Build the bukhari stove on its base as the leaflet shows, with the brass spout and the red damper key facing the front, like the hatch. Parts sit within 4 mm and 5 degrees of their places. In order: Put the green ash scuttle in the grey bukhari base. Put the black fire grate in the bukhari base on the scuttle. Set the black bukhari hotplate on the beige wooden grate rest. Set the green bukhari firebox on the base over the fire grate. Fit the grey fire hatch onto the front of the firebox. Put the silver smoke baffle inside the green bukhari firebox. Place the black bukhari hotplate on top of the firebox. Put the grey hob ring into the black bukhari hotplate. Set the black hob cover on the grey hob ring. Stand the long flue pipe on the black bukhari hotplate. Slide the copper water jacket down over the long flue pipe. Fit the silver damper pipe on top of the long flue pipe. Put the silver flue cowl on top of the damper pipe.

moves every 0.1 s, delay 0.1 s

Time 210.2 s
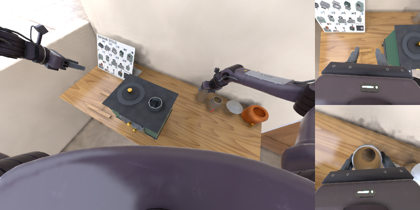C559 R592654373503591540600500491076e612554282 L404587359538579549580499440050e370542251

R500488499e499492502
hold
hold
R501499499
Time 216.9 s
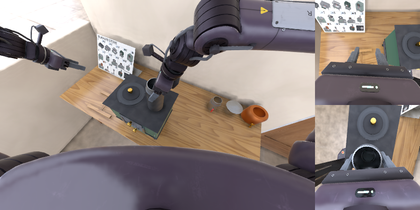C559 R497585316460591512529500596076e597518290 L405587359538579549580499440050e371542251

R501502498
hold
R502501498500500500500
hold
R501499499
hold
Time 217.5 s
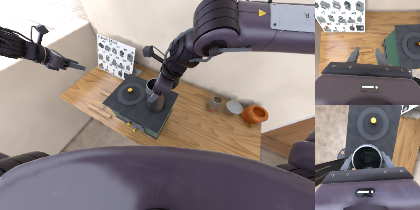C559 R497586316460591512529500596076e597518290 L405588359538579549580499440050e371542252

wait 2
R501499499500500500520
R501500499
R502501498
R502502498
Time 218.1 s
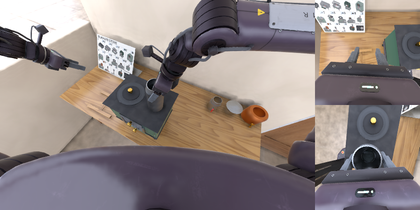C559 R497586316460591512529500596077e597518291 L405587359538579549580499440050e371542252

hold
hold
hold
R501499499
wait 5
R505490497
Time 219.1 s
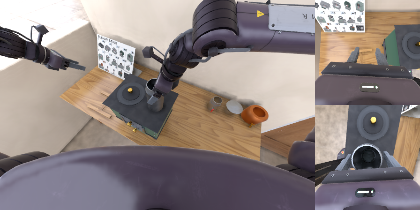C559 R497586316460591512529500596096e597518291 L405587359538579549580499440050e371542252

R510479496
R515469495
R519463494500500500460
R529468499500504499460
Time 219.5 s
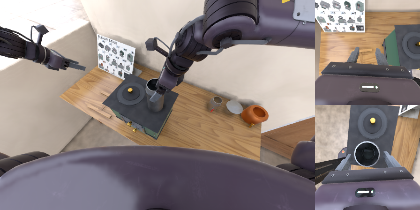C559 R501578315460591512529500596096e601516287 L405587359538579549580499440050e371542251

R539479506499508498460
R547490511497510498500e522499476
R551497514497512498500e522497472
R552500514498513497460e518495472
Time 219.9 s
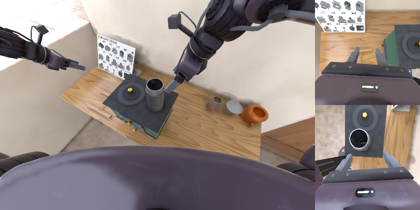C559 R517568317464592514539501592089e610514276 L405587360538579549580499440050e371542252

R552500514498514497460e515495473
R552499514498514498474e512495474
R552500515498513498500e509494477
R552500515498513497500e506494480
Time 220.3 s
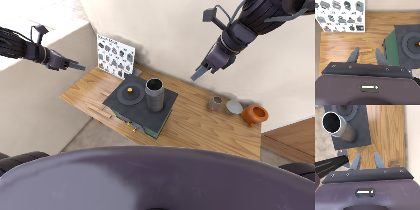C559 R540568324470594517557503582034e618512263 L405587360538579549580499440050e371542252

R553500515499514497500e505498484
R552500515499514498500e506503489
R552500515499514498500
R553500515500514497500
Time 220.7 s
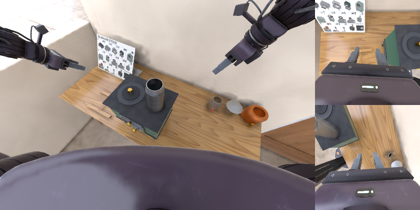C559 R563568331476595520573504568035e621512255 L405587360538579549580499440050e371542252

R552500515500514497500
R552500515500514498500
R552502515500514498500e500501500
R550509514500514498500e501503501
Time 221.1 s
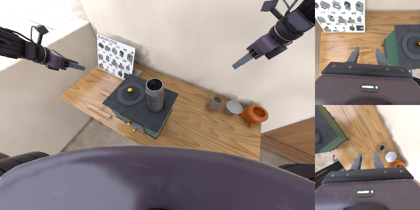C559 R586569338483596524586502551035e623516253 L404587360538579549580499440050e370542252

R547517514501515498500e503507502
R542529512502516498500e505512501
R536537511502516499500e506518501
R529543508502515499500
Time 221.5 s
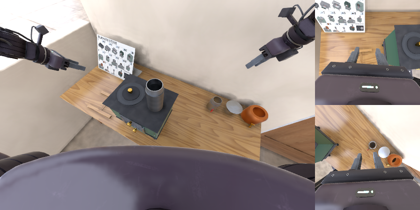C559 R607577344491596528595500530035e625519252 L404588360538579549580499440050e370543252

R524546507503515499500
R521547507503514499500
R520547506503513500500e505524502
R520548505503514500500e505528502
